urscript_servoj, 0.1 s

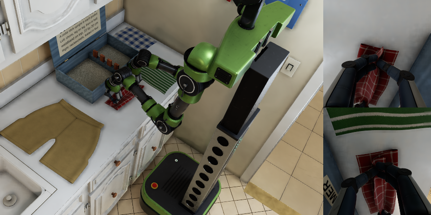R joints -27 12 91 -14 -74 -154, 530 -9 32, -13 0 -99, -99 -2 13, 0, tips 0 -5 142, 12 5 144, -12 5 144. L joints -7 5 100 -10 -74 -162, 526 175 32, -13 -2 -99, 98 17 -13, 0, tips 0 7 143, 12 -7 144, -12 -8 144. Torso joints 716. Base. Camera -259 1169 1539, 28 -58 -77, -79 -59 15
servoj([-0.4766, 0.2141, 1.5847, -0.2459, -1.2864, -2.6797]) # right
rq_move(255) # right
set_thumb([0.000, -0.005, 0.142]) # right
set_index([0.012, 0.005, 0.144]) # right
set_middle([-0.012, 0.005, 0.144]) # right
servoj([-0.1307, 0.0809, 1.7533, -0.1691, -1.2946, -2.8353]) # left
rq_move(255) # left
set_thumb([0.000, 0.007, 0.143]) # left
set_index([0.012, -0.007, 0.144]) # left
set_middle([-0.012, -0.008, 0.144]) # left
set_torso([0.716])
set_base([0.000, 0.000, 0.0000])

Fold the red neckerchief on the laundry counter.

servoj([-0.4712, 0.2235, 1.5617, -0.2393, -1.2810, -2.6837]) # right
set_thumb([0.000, 0.018, 0.128]) # right
set_index([0.012, -0.013, 0.135]) # right
set_middle([-0.012, -0.013, 0.135]) # right
servoj([-0.1293, 0.0903, 1.7329, -0.1690, -1.2909, -2.8356]) # left
set_thumb([0.000, -0.016, 0.128]) # left
set_index([0.012, 0.011, 0.135]) # left
set_middle([-0.012, 0.011, 0.135]) # left
